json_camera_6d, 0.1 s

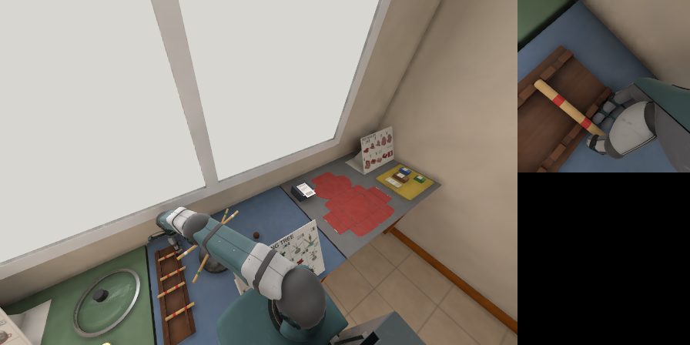R -435 418 938, 29 95 14, -38 -2 92, 18, tips 15 30 125, 24 62 125, 6 64 125. Base. Camera 966, 0 -74 -67
{"arm": {"position": [-0.435, 0.418, 0.938], "rotation": [-0.876, 0.324, -0.357, -0.384, -0.021, 0.923], "gripper": 0.018, "thumb": [0.015, 0.030, 0.125], "index": [0.024, 0.062, 0.125], "middle": [0.006, 0.064, 0.125]}, "base": [0.000, 0.000, 0.000]}

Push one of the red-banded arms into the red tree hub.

{"arm": {"position": [-0.434, 0.421, 0.938], "rotation": [-0.876, 0.326, -0.356, -0.385, -0.024, 0.923], "gripper": 0.019, "thumb": [0.016, 0.030, 0.125], "index": [0.023, 0.064, 0.125], "middle": [0.006, 0.063, 0.125]}, "base": [0.000, 0.000, 0.000]}
